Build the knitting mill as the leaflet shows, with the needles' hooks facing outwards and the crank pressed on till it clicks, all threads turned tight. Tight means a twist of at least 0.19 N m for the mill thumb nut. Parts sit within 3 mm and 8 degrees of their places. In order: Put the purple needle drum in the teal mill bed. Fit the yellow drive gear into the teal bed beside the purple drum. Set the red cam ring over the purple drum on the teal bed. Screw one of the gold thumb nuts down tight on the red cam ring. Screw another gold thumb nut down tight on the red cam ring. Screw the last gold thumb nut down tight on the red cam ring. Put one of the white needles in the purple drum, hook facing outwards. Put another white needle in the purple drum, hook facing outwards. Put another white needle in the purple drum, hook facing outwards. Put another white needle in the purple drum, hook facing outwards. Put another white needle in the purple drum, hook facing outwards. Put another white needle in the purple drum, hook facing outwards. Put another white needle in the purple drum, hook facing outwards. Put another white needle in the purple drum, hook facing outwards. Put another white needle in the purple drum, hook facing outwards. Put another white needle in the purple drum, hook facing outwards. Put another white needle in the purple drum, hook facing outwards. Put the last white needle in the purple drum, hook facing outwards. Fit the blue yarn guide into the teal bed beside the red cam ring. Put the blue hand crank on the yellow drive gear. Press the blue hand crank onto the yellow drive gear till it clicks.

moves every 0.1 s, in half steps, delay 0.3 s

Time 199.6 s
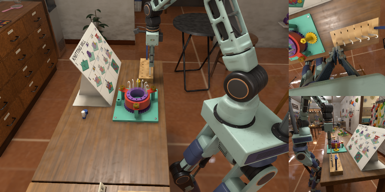C539 R508643500500600501504499600002e548529438

R485448385498528498500
R487446383498530498500
R487450387498528500500
R488454393498526500500
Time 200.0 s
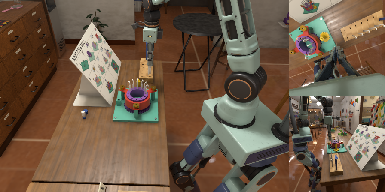C539 R506631481500600501519499598002e554521424

R488466403498524498500
R487482415498522498500
R489504424498520500500
R492524436498516500500
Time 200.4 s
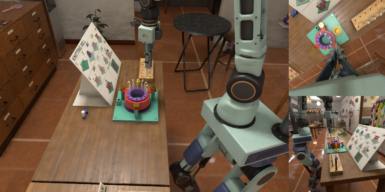C539 R503621458500600501539499592002e565515410

R495548456498510500500
R497564478498506500500
R498556494
R500540500
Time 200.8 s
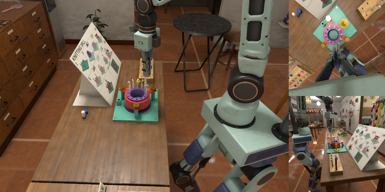C539 R501623442501600501551499586002e569513405

R500526500
R500516500
R500508500
hold
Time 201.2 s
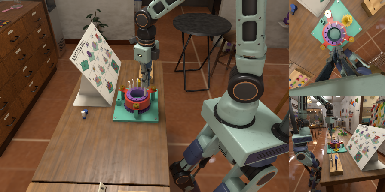C539 R501634441501600500553500585002e564515406

hold
R500500500
hold
hold
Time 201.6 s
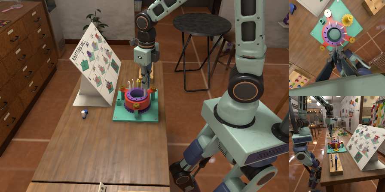C539 R501636441500600500553500585002e563515407

hold
hold
hold
R500506500
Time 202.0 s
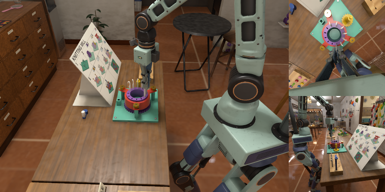C539 R501636441500600500552500585002e563515407

R500516500
R502528500
R502534500
R500530500
R500520500
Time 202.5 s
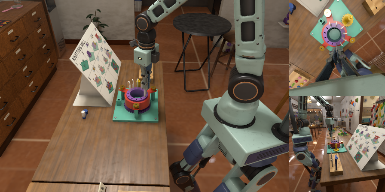C539 R501637441501600500552500585002e562515407

hold
R500502502500500500510
R500500502500500500503
hold
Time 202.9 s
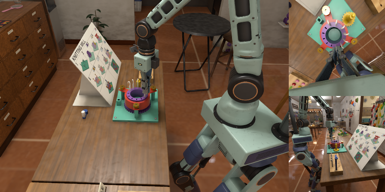C539 R501644441501600500553500585002e558516409

hold
hold
hold
hold
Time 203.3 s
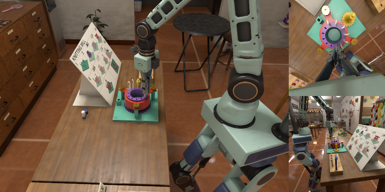C539 R501644441500600500552500585003e558516409

hold
hold
hold
hold
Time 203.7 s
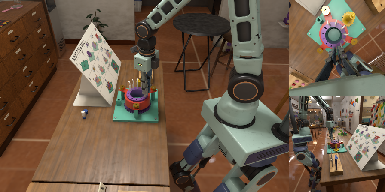C539 R501644441500600500552500585008e558516409

R500488500
R500470500
R500448502
R500434508500498500500
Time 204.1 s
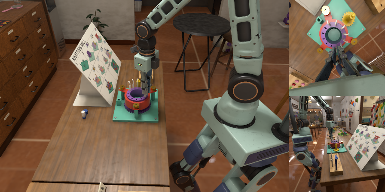C539 R501644441500600500552500585008e558516409

R502438532500492500500
R505458556500488500506
R509488580500482500500
R512510599500478500500
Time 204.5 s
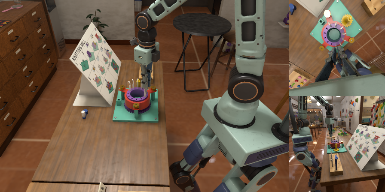C539 R501634442500600500552500585008e564515407

R513524617500474500500
R514528629502472500500e456526567
R514528631502472500500
R516528633502470500500
